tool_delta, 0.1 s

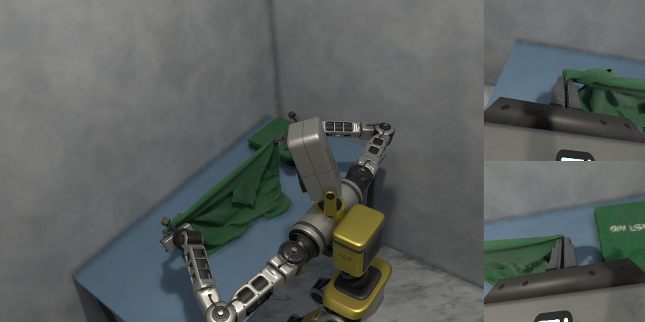R 19 1154 1607, -72 53 45, 53 1 85, 3. L -420 1151 1073, -59 52 62, 72 -1 69, 4. Base. Camera 1404, -8 61 79, 99 13 0

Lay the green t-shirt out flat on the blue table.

R492504531499499500502 L492496531501499500498 B500500500
